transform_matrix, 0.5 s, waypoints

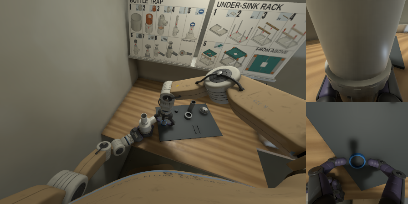R 412 -121 7, 0 0 -100, -51 -86 0, 49, tips 0 -33 131, 0 33 131. L 399 -37 26, 50 -86 -7, -86 -50 0, 1, tips 0 14 140, 0 -4 141. Base. Camera 93 -9 638, 63 -8 -77, -12 -99 0
right matrix: 0.862 -0.508 -0.003 0.412 -0.508 -0.862 0.000 -0.121 -0.003 0.001 -1.000 0.007; gripper: 0.049; thumb: 0.000 -0.033 0.131; index: 0.000 0.033 0.131
left matrix: 0.035 -0.863 0.503 0.399 -0.058 -0.505 -0.861 -0.037 0.998 0.001 -0.067 0.026; gripper: 0.001; thumb: 0.000 0.014 0.140; index: 0.000 -0.004 0.141
base: 0.000 0.000 0.000

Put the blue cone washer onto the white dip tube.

right matrix: 0.862 -0.507 -0.002 0.413 -0.507 -0.862 0.001 -0.121 -0.003 0.000 -1.000 0.007; gripper: 0.040; thumb: 0.000 -0.029 0.131; index: 0.000 0.028 0.131
left matrix: 0.036 -0.863 0.503 0.399 -0.059 -0.505 -0.861 -0.037 0.998 0.001 -0.069 0.026; gripper: 0.000; thumb: 0.000 -0.006 0.129; index: 0.000 0.011 0.135
